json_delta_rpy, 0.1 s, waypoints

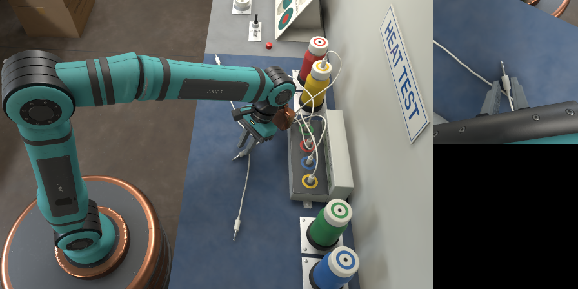R 569 243 35, -28 -28 -92, -71 71 0, 20. Camera 581 -337 906, -9 55 -83, 99 15 -1

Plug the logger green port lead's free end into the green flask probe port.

{"arm": {"position": {"x": 0.0, "y": 0.0, "z": -18.0}, "rotation": {"roll": -0.2, "pitch": -0.2, "yaw": 0.0}}}
